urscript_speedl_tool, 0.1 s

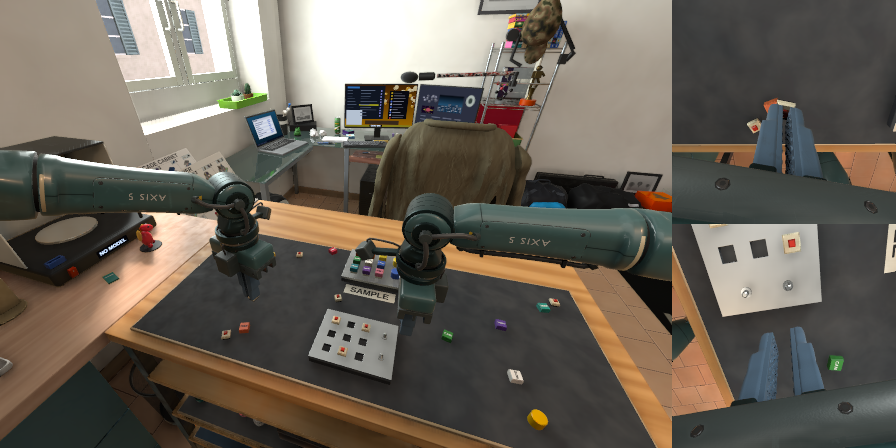R 123 400 311, 0 100 1, 22 -1 98, 13. L -167 399 386, 0 100 0, 86 0 -50, 5. Base. Camera 496, 0 53 85, 100 0 0

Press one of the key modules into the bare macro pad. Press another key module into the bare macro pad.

speedl(in_tool([-0.220, -0.086, -0.025, -0.01, 0.01, -0.29]), a=5) # right
rq_move(213) # right
speedl(in_tool([0.045, 0.228, -0.019, -0.03, 0.01, -0.26]), a=5) # left
rq_move(255) # left
set_base([0.000, 0.000, 0.00])
